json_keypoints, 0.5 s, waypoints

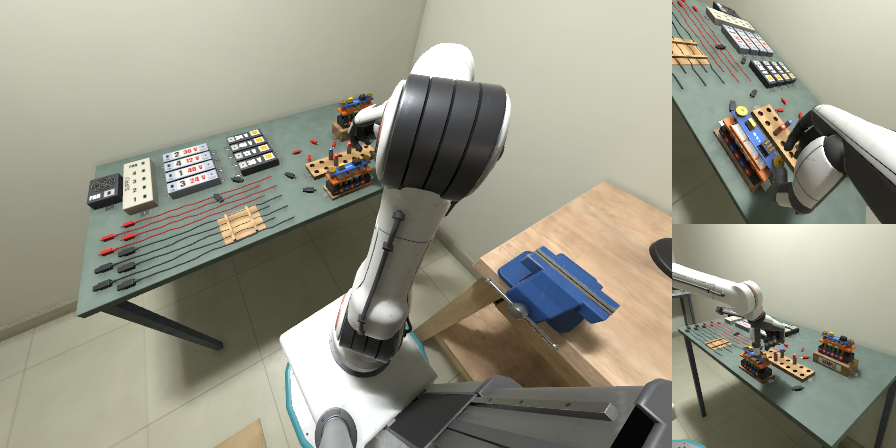R 491 -319 118, 0 -1 -100, 94 34 -1, 17, tips 24 39 155, 25 94 156, 9 62 106, -14 57 94, -30 55 84. Base. Camera 3 115 589, 50 -32 -80, -54 -84 0
{"arm": {"points": [490.9, -317.5, 238.0, 473.1, -325.2, 118.1, 508.3, -312.7, 117.9], "thumb": [24.1, 39.3, 154.8], "index": [24.6, 94.1, 156.1], "middle": [8.8, 61.8, 105.9], "ring": [-14.0, 57.1, 93.6], "little": [-30.0, 55.2, 84.5]}, "base": [0.0, 0.0, 0.000]}

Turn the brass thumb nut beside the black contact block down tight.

{"arm": {"points": [492.1, -317.5, 223.3, 472.9, -325.6, 103.6, 508.1, -312.2, 103.0], "thumb": [24.0, 38.4, 154.8], "index": [23.8, 94.0, 156.6], "middle": [8.8, 61.9, 106.1], "ring": [-13.6, 57.1, 93.6], "little": [-29.9, 55.7, 83.7]}, "base": [0.0, -0.2, -0.001]}
